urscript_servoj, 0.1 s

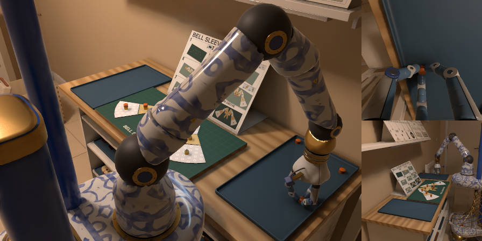R joints 29 36 6 109 -7 35 -72, 462 -183 22, 0 -1 -100, 59 81 -1, 12, tips 0 -13 146, 13 7 145, -12 6 145. Torso joints 508. Base. Camera -204 -431 693, 54 63 -55, 76 -65 0
servoj([0.5109, 0.6314, 0.1113, 1.9099, -0.1304, 0.6050, -1.2501])
rq_move(234)
set_thumb([0.000, -0.013, 0.146])
set_index([0.013, 0.007, 0.145])
set_middle([-0.012, 0.006, 0.145])
set_torso([0.508])
set_base([0.000, 0.000, 0.0000])

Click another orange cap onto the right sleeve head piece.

servoj([0.5153, 0.5731, 0.1231, 1.9086, -0.1203, 0.6643, -1.2536])
rq_move(254)
set_thumb([0.000, 0.001, 0.139])
set_index([-0.006, -0.003, 0.134])
set_middle([0.005, -0.003, 0.134])
set_base([0.000, 0.000, -0.0001])
